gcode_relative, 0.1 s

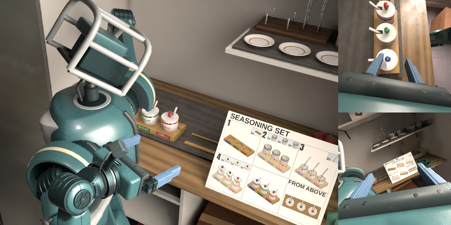R 278 -225 536, 45 88 -15, 88 -47 -11, 110. L -108 604 163, 52 -26 -82, -44 -90 0, 55. Base. Camera 476 -875 1089, -21 81 -55, 96 28 4

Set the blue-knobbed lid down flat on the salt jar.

T2 G91 G1 X-3.5 Y-15.1 Z13.9 A-0.3 B-1.1 C1.7 S94.9
